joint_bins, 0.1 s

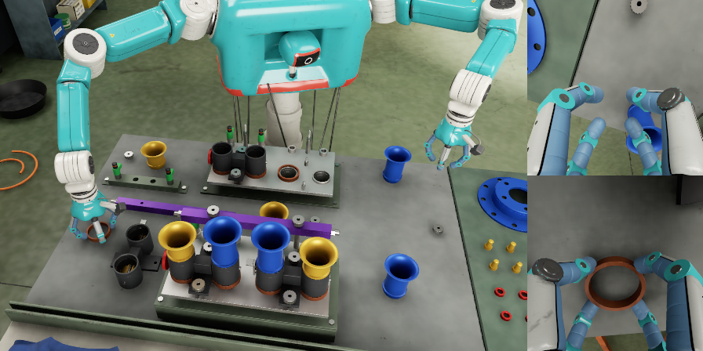R joints 67 77 -93 68 -73 61 -110, 470 -574 13, 1 0 -100, 34 -94 1, 53, tips 0 -33 122, 33 0 122, 0 33 123, -33 0 122. L joints 85 64 -82 93 -82 81 6, 502 299 147, -1 0 -100, 78 -63 -1, 34, tips 0 24 123, 25 0 123, 0 -24 123, -24 0 123. Torso joints 429. Base. Camera 1277 -296 916, -71 13 -69, 17 99 0

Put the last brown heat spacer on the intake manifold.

129 129 128 129 128 128 129 77 128 128 128 128 128 128 128 128 128 128 128 128 128 128 128 128 128 128 128 70 128 128 128 128 128 128 128 128 128 128 128 128 128 128 128 128
